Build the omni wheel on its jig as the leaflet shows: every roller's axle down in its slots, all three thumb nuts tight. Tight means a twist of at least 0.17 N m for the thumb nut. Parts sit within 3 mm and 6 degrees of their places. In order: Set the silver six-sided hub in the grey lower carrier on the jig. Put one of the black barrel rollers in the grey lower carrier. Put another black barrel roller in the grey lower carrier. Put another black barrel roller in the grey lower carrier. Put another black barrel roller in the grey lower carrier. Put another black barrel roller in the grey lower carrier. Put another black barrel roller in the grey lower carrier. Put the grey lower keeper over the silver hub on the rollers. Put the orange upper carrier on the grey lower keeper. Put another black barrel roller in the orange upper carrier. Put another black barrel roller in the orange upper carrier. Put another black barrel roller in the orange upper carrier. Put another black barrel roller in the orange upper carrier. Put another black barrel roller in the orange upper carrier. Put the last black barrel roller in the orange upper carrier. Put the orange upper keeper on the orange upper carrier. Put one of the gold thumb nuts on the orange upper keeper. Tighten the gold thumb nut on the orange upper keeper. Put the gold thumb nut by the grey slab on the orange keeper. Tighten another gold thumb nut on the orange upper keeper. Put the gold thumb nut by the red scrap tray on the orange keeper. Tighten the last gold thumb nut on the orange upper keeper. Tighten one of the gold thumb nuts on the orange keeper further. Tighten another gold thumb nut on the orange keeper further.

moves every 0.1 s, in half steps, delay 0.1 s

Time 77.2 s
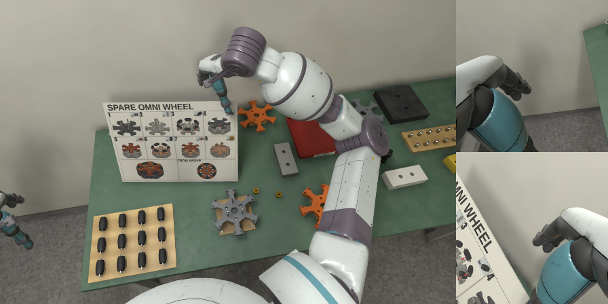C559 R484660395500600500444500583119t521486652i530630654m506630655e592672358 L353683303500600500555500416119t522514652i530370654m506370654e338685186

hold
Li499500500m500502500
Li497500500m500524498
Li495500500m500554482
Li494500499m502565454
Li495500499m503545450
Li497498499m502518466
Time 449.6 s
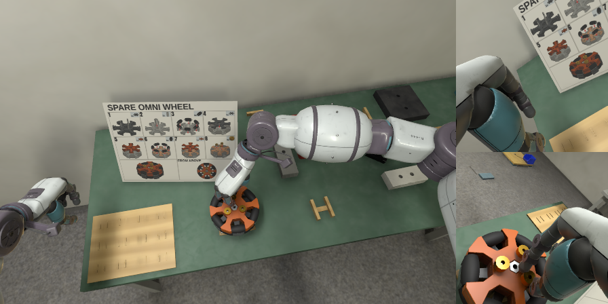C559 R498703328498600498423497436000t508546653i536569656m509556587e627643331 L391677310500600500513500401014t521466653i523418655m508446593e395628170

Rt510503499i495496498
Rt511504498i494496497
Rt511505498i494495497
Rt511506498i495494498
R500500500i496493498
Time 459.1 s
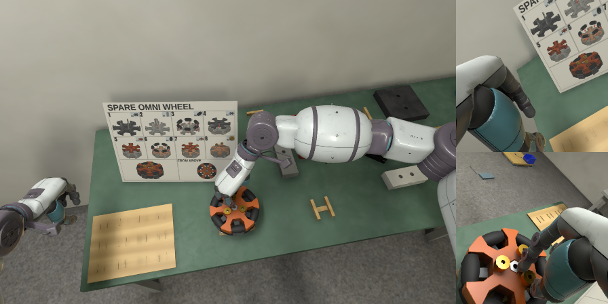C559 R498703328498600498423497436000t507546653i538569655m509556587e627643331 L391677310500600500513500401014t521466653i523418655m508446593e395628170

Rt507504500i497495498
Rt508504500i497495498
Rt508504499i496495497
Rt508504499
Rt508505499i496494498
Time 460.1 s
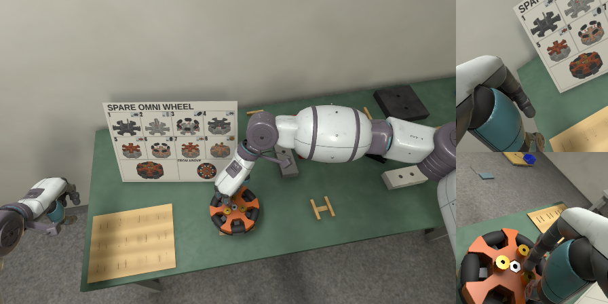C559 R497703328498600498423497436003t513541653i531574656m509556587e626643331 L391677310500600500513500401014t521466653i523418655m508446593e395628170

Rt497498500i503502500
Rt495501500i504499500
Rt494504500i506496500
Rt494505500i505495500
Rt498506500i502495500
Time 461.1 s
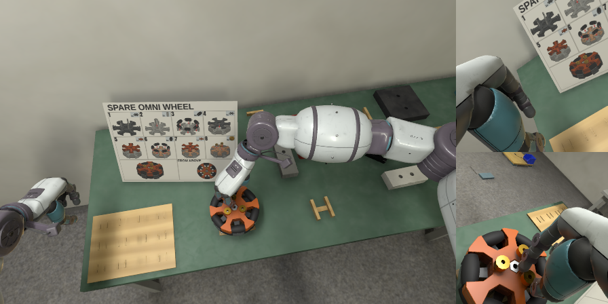C559 R498703328498600498423497436000t508547653i537569655m509556587e627643331 L391677310500600500513500401014t521466653i523418655m508446593e395628170

hold
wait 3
Rt507504500
hold
hold
Rt504505499i499495498
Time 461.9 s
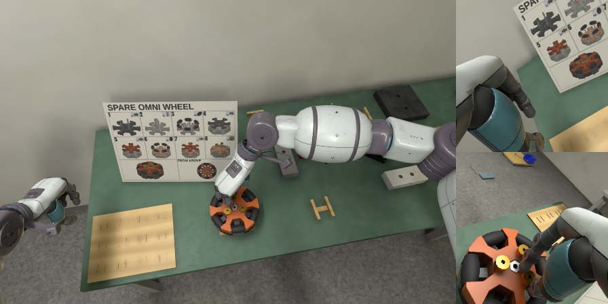C559 R498703328498600498423497436000t508546653i536570655m509556587e627643331 L391677310500600500513500401014t521466653i523418655m508446593e395628170

Rt499500499i501499499
Rt496497500i503502500
Rt498496500i501504500
Rt504493500i497506500
Rt511492500i491507500
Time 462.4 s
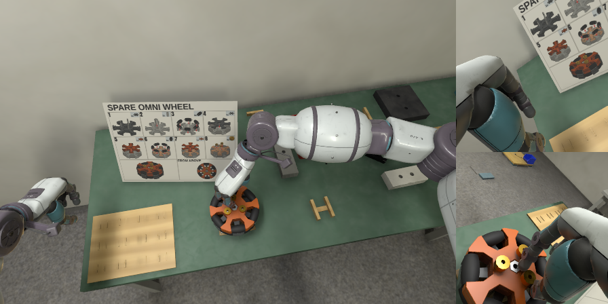C559 R498703328498600498423497436000t505543653i538572655m509556587e627643331 L391677310500600500513500401014t521466653i523418655m508446593e395628170

Rt514493500i488506500
Rt499501500i501499500
Rt500500501i498501500m500499503
Rt505499500i495502500m500499505
Rm500499505
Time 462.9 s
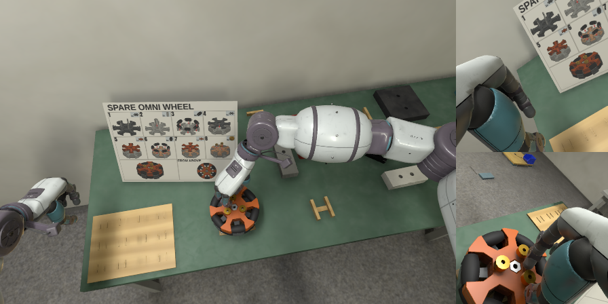C559 R498703328498600498423497436008t514538653i531578655m509555588e627643331 L391677310500600500513500401014t521466653i523418655m508446593e395628170

hold
Rt501505500i498497500
Rt500505500i499495500
Ri500495500
Rt500499500i501494500
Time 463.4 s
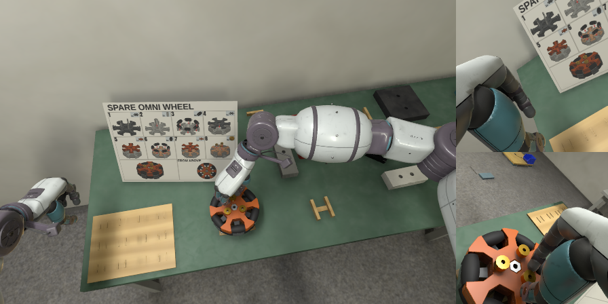C559 R498703328498600498423497436007t521538653i523577655m509554593e627643331 L391677310500600500513500401014t521466653i523418655m508446593e395628170

Rt500503499i500497499m500500499
Rt501507498i501494498m500500497
Rt501509498i501494498m500499496
Rm500500496
Rm500500496
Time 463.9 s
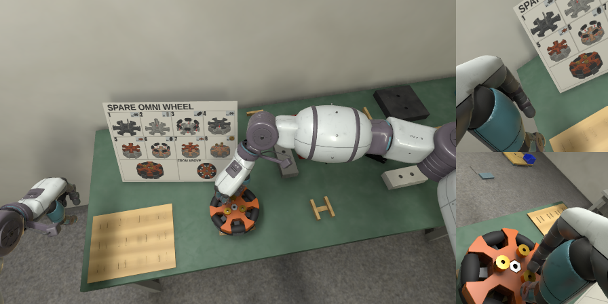C559 R498703328498600498423497436006t522539653i524576655m509554590e627643331 L391677310500600500513500401014t521466653i523418655m508446593e395628170

Ri501493498m500500496
Rm500500496
hold
Rm500500496
hold
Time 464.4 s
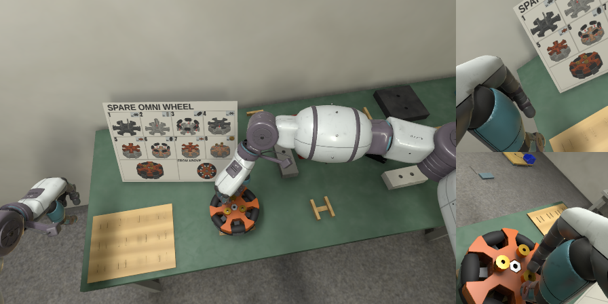C559 R498703328498600498423497436006t522539653i524576655m509554584e627643331 L391677310500600500513500401014t521466653i523418655m508446593e395628170

Rm500500496
hold
Rm500501498
hold
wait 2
Rt501504499i501496499m500500501
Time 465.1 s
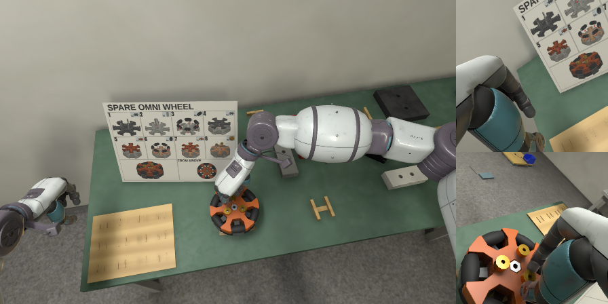C559 R498703328498600498423497436006t522539653i524576655m509555579e627643331 L391677310500600500513500401014t521466653i523418655m508446593e395628170

Rt500496500i500504500m500500503
Rt498495500i501505500m500500504
Rt493498500i506502500
Rt488503500i512497500m500500503
Rt486508500i514493500
Rt490509500i509492500m500500502
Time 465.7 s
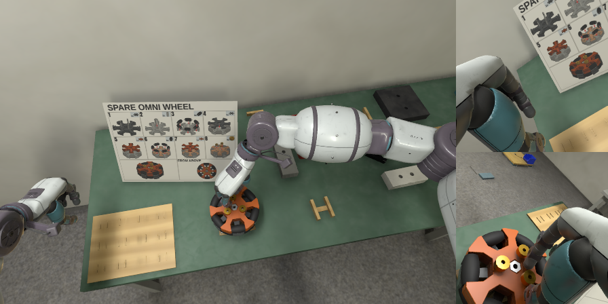C559 R498703328498600498423497436009t512537653i534577655m509555584e627643331 L391677310500600500513500401014t521466653i523418655m508446593e395628170

Rt497508500i502493500
Rt504508499i497492498m500500501
Rt508508499i495491498m500500501
Rt508504500i496494498m500500501
Ri496495498m500500501
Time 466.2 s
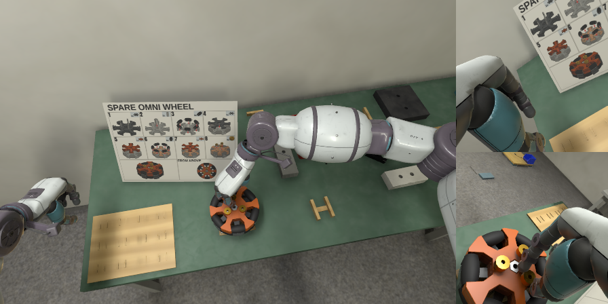C559 R497703328498600498423497436000t508546653i537569655m509555586e627643331 L391677310500600500513500401014t521466653i523418655m508446593e395628170

Rt508503500i496496498
Rt509503499i495496498m500500501
Rt510503499i494496498
Rt511503498i494495497
Rt511505498i494494497
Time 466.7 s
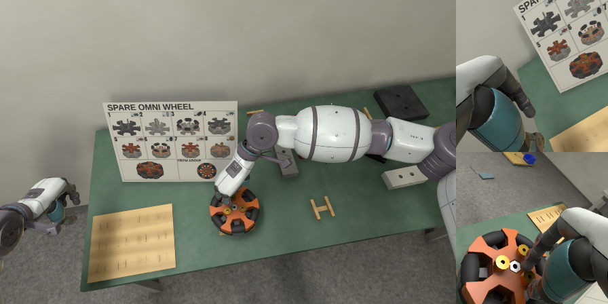C559 R497703328498600498423497436001t512542653i531573656m509555587e626643331 L391677310500600500513500401014t521466653i523418655m508446593e395628170

Rt511506498i495493497
Rt509507498
Rt505506498i499493498
Rt503501499i500498499
Rt501496500i500504500
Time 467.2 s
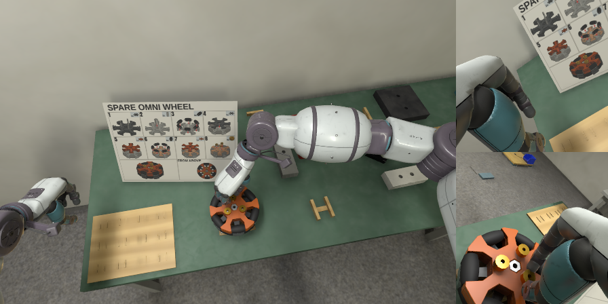C559 R497703328498600498423497436006t520539653i524576655m509555587e626643331 L391677310500600500513500401014t521466653i523418655m508446593e395628170

Rt501495500i500504500
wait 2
Ri500501500
hold
Rm500500501
Rt500500501i499501500m500499505
Rm500499506
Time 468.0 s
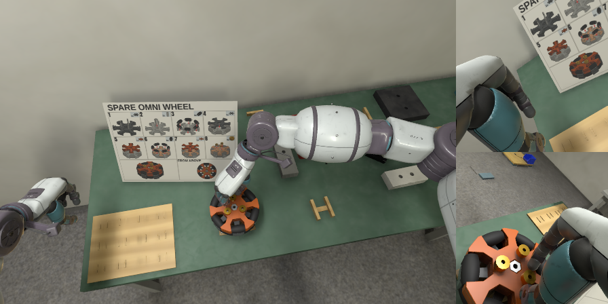C559 R498703328498600498423497436013t521534653i524580655m509555587e627643331 L391677310500600500513500401014t521466653i523418655m508446593e395628170

Rt500501500i499498500
Rt500505500i500495500
Rt500506500i500495500
Rt501506500i501494500
Rt500501500i500498500
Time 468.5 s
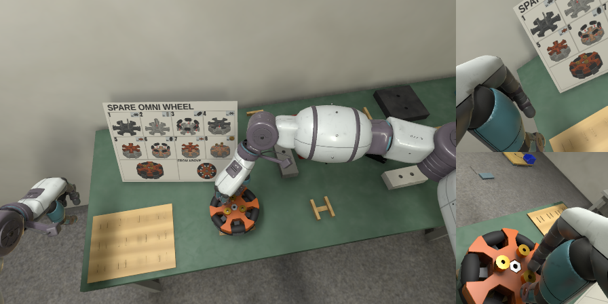C559 R498703328498600498423497436007t521538654i523577655m509554593e627643331 L391677310500600500513500401014t521466653i523418655m508446593e395628170

Rt501504498i501495498m500500498
Rt501508497i501492497m500499496
Rt501508498i501493498
Rm500500496
Rm500500496
Ri501493498m500500496
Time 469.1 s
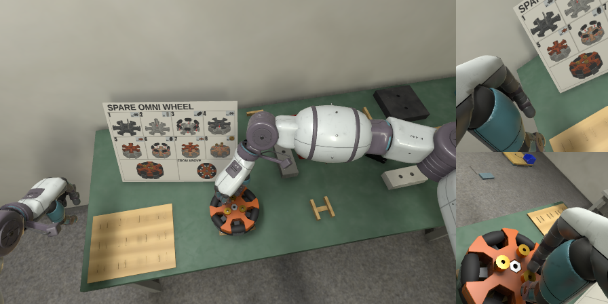C559 R498703328498600498423497436005t521539653i524576655m509553589e627643331 L391677310500600500513500401014t521466653i523418655m508446593e395628170

Rm500500496
hold
Rm500500496
hold
Rm500501497
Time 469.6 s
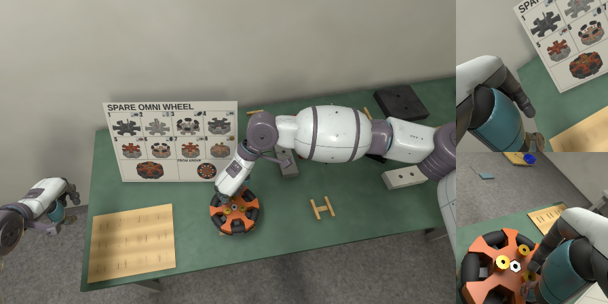C559 R498703328498600498423497436005t521539653i524576655m509554583e627643331 L391677310500600500513500401014t521466653i523418655m508446593e395628170

hold
hold
Rm500501498
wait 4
Rt501503499i501497499m500500502
Rt500496500i501504500m500500503
Rt498496500i502504500m500500503
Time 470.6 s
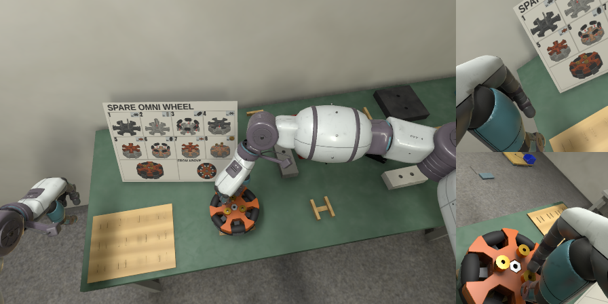C559 R498703328498600498423497436007t521538653i524576655m509555579e627643331 L391677310500600500513500401014t521466653i523418655m508446593e395628170

Rt493498500i507502500m500500503
Rt487503500i511497500m500500503
Rt486508500i513493500
Rt490509500i508492500m500500502
Rt498508500i502492500
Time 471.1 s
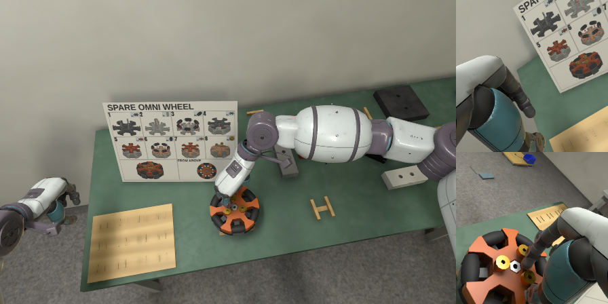C559 R498703328498600498423497436006t508539653i536576655m509555584e627643331 L391677310500600500513500401014t521466653i523418655m508446593e395628170

Rt505508499i496492498
Rt508508499i495491497m500500501
Rt507504500i496495498
Rt507503500i496496499
Rt508502500m500500501
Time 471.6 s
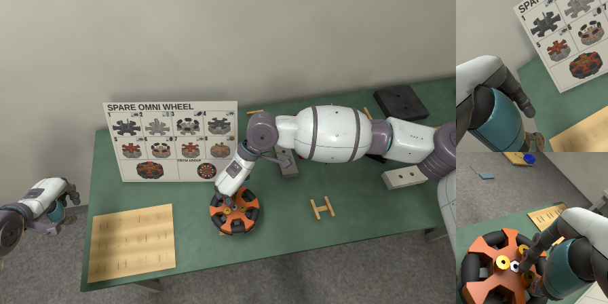C559 R498703328498600498423497436000t508547653i537569655m509555585e627643331 L391677310500600500513500401014t521466653i523418655m508446593e395628170

Rt508502499i495496498
Rt509503499i494496498
Rt510503498i494496497
Rt510505498i494495497
Rt510506498i495494497
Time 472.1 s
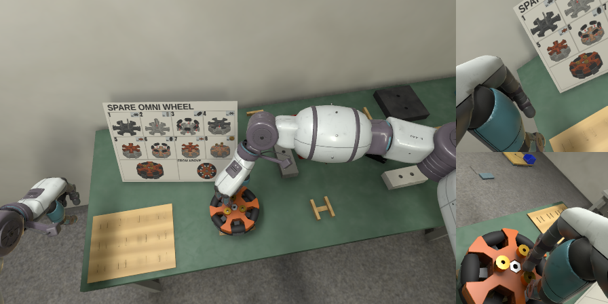C559 R497703328498600498423497436002t513542653i530573655m509555586e627643331 L391677310500600500513500401014t521466653i523418655m508446593e395628170

Rt509507498i497493498
Rt504498500i498501500
Rt502496500i500504500
Rt501496500i501504500
Rt496498500i505503500
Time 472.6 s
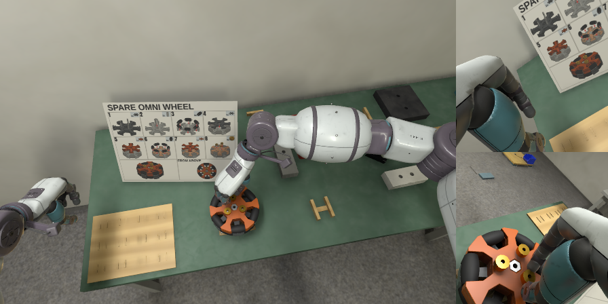C559 R497703328498600498423497436009t520537653i524577655m509555586e627643331 L391677310500600500513500401014t521466653i523418655m508446593e395628170

Rt489502500i510498500
Rt485507500i513494500
Rt488509500i511492500
Rt496508500i505492500
Rt503508500i498492499
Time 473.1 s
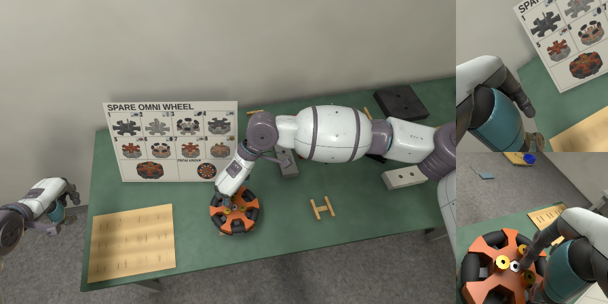C559 R498703328498600498423497436004t505541654i539574655m509555586e627643331 L391677310500600500513500401014t521466653i523418655m508446593e395628170

Rt507509499i494491498
Rt508505500i495494498m500500501
Ri496495498
Rt508503500i496495498
Rt509503499i496496498
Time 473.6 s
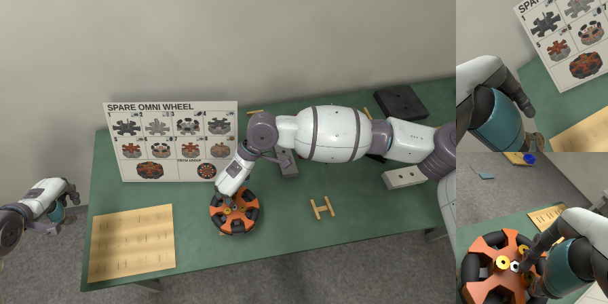C559 R498703328498600498423497436000t508546654i536570655m509555587e627643331 L391677310500600500513500401014t521466653i523418655m508446593e395628170

Rt510503498i495496497
Rt511503498i494496497
Rt511504498i494495497
Rt511505499i495494498
Rt509507498i496493498
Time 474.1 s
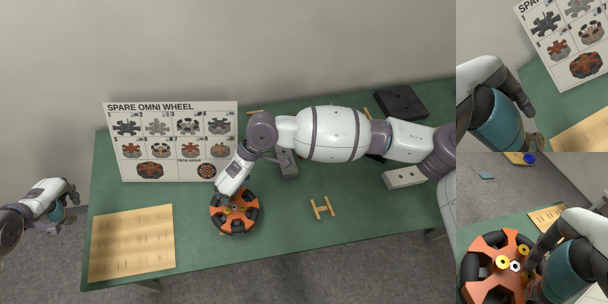C559 R497703328498600498423497436004t516541653i528575655m509555587e626643331 L391677310500600500513500401014t521466653i523418655m508446593e395628170

Rt504499500i497500500
Rt502495500i499504500
Rt501494500i500505500
Rt498496500i503503500
Rt492500500i508500500
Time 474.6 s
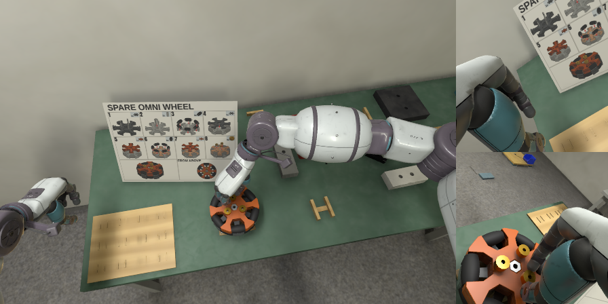C559 R498703328498600498423497436011t521535653i524579655m509555587e627643331 L391677310500600500513500401014t521466653i523418655m508446593e395628170

Rt486505500i512495500
Rt486509500i512492500
Rt492509500i507492500
Rt500509500i501492499
Rt506509499i496492498
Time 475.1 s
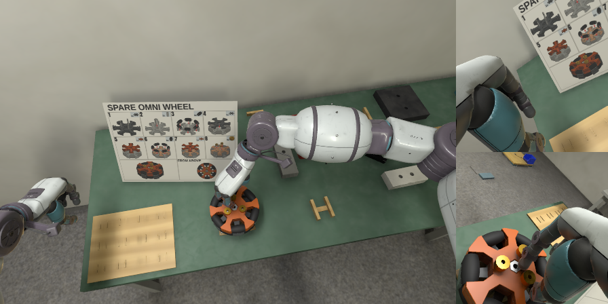C559 R498703328498600498423497436001t504542654i539572655m509555587e627643331 L391677310500600500513500401014t521466653i523418655m508446593e395628170

Rt508508499i495492498
Rt507503500i496495499
Rt507502500i496496498
Rt508502500i495496498
Rt509502499i495497498
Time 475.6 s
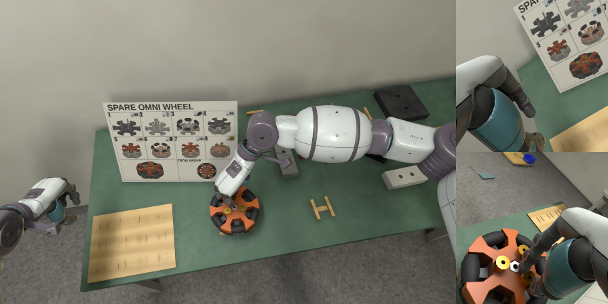C559 R498703328498600498423497436000t508546653i536569655m509555587e627643331 L391677310500600500513500401014t521466653i523418655m508446593e395628170

Rt510503499i495496498
Rt510504498i494496497
Rt510505498i494495497
R500500500t510506498i495494498
hold
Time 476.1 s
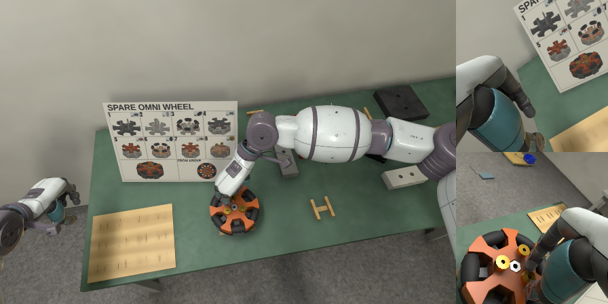C559 R497703328498600498423497436005t516540653i526575655m509555587e626643331 L391677310500600500513500401014t521466653i523418655m508446593e395628170

Rt503498500i498502500
Rt502495500i500505500
R501500498t500496500i501504500
Rt495499500i506502500
Rt488503500i511497500
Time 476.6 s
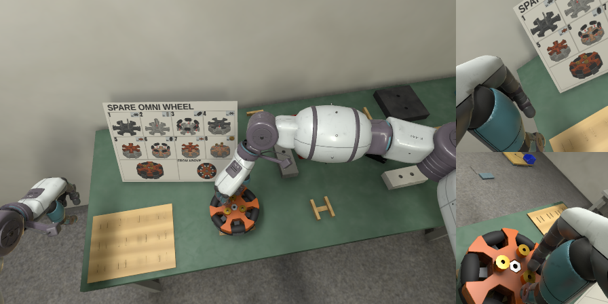C559 R497703328498600498423497436012t520535653i524579655m509555587e627643331 L391677310500600500513500401014t521466653i523418655m508446593e395628170

Rt485507500i513493500
Rt490509500i510492500
Rt497509499i503492499
Rt504509499i497492498
Rt507509499i494491498
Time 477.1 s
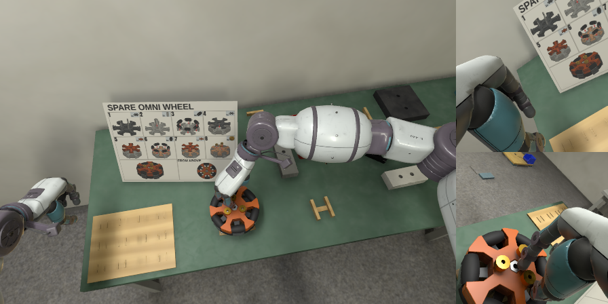C559 R498703328498600498423497436000t505544654i540571655m509555587e627643331 L391677310500600500513500401014t521466653i523418655m508446593e395628170

Rt508504500i496494499
Ri496495498
Rt508503500
Rt509503499i495496497
Rt510503499i494496498
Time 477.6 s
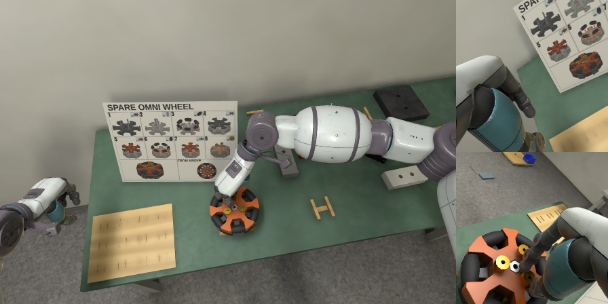C559 R497703328498600498423497436000t508546653i535570655m509555587e626643331 L391677310500600500513500401014t521466653i523418655m508446593e395628170

Rt511503499i494496498
Rt511504499i494494498
Rt511505498i495494497
hold
Rt504497500i498502500
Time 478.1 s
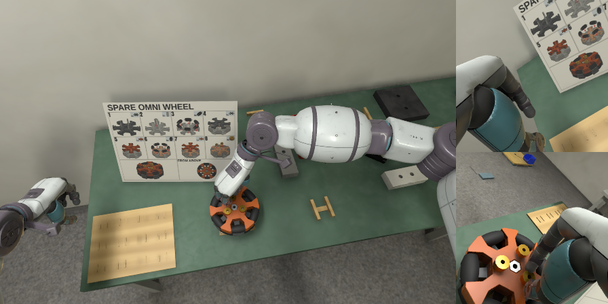C559 R497703328498600498423497436003t517542653i526574655m509555587e626643331 L391677310500600500513500401014t521466653i523418655m508446593e395628170

Rt501494500i499505500
Rt501493500i500506500
Rt497496500i504504500
Rt491501500i509500500
Rt486506500i513495500
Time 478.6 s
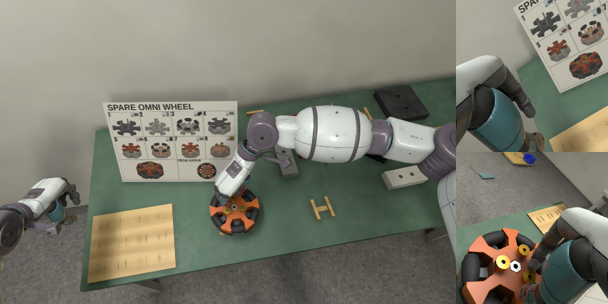C559 R498703328498600498423497436012t520535653i525580654m509555587e627643331 L391677310500600500513500401014t521466653i523418655m508446593e395628170

Rt487509500i512492500
Rt494508500i506492500
Rt501508500i499492499
Rt507509499i495491498
Rt507508499i494492498
